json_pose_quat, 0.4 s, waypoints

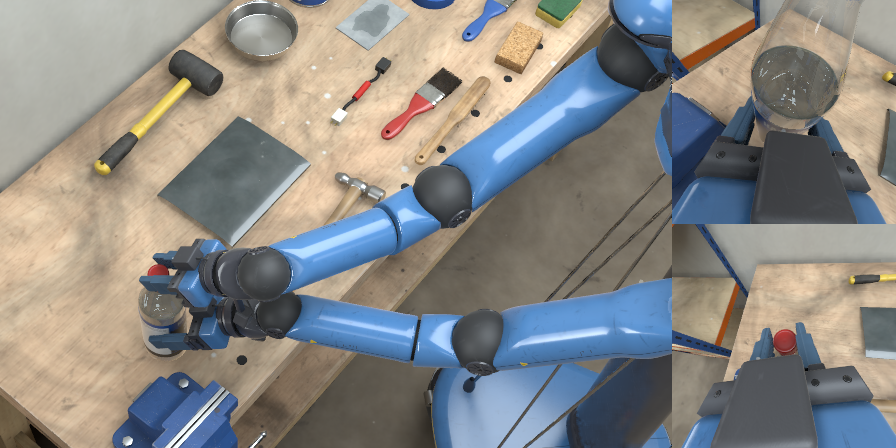R 825 -31 1130, 70 -40 -59, -50 -87 1, 34. L 819 -29 971, 82 -27 -50, -31 -95 1, 72. Camera 765 841 2655, -13 -52 -84, -99 12 8
{"right": {"position": [0.825, -0.031, 1.130], "rotation": [0.119, 0.863, -0.227, 0.435], "gripper": 0.034}, "left": {"position": [0.819, -0.029, 0.971], "rotation": [0.082, 0.856, -0.135, 0.491], "gripper": 0.072}}

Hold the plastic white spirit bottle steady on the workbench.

{"right": {"position": [0.824, -0.031, 1.128], "rotation": [0.136, 0.850, -0.275, 0.428], "gripper": 0.048}, "left": {"position": [0.820, -0.029, 0.971], "rotation": [0.077, 0.858, -0.138, 0.489], "gripper": 0.066}}
